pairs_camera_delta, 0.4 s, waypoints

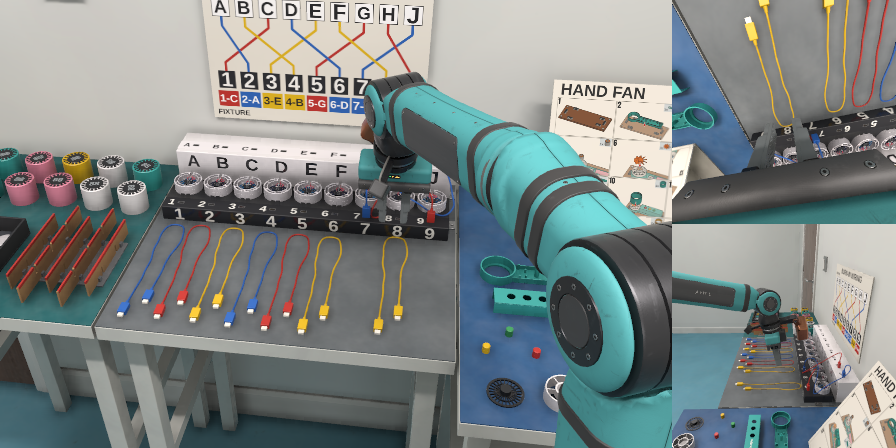R 95 -17 1189, 2 68 73, -99 -7 10, 24. Base. Camera 1607, 0 -81 -59

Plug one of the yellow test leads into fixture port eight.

position x=-23 y=+94 z=-76 rotation rx=-32.4 ry=-2.3 rz=+4.0 | base forward=+0 left=+0 turn_left=+0.0
